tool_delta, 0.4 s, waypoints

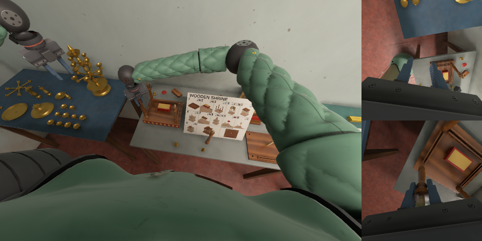R -249 593 484, 1 100 0, 82 -1 58, 24. L -520 358 457, 0 100 0, 52 0 86, 40. Base. Head 9 59. Camera 1591, 0 86 51, 100 -1 0

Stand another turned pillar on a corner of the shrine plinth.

R502501514500500499476 L500500500501500500500 B500500500
